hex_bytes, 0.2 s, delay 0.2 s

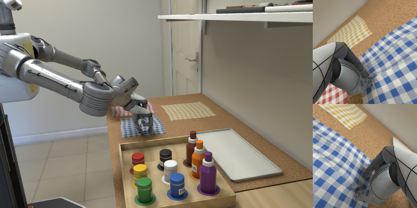R -83 551 1250, 3 100 0, 98 -3 20, 18, tips 15 27 134, 16 74 136, 7 47 80, -11 43 71. L -110 552 1441, 2 100 1, -98 2 -19, 0, tips 17 -42 133, 18 -57 134, 7 -48 68, -11 -46 60. Base. Camera 568, -1 32 95, 100 4 0

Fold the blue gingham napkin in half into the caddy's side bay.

7F8830800800800800D3D800800800800800800800800800800800800800800800800800800FFF800800800800800800800800800800800800800800800
